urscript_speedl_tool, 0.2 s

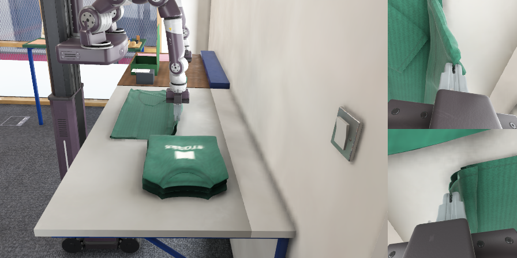R -46 536 1294, 0 100 0, -100 0 -4, 2. L -42 474 1788, 0 100 0, 100 0 4, 3. Base. Camera 632, 2 41 91, 100 -5 0

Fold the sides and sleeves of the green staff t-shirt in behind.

speedl(in_tool([0.004, -0.065, 0.016, 0.00, 0.00, 0.00]), a=5) # right
rq_move(255) # right
speedl(in_tool([-0.003, 0.111, 0.030, 0.00, 0.00, 0.00]), a=5) # left
rq_move(244) # left
set_base([0.000, 0.000, 0.00])
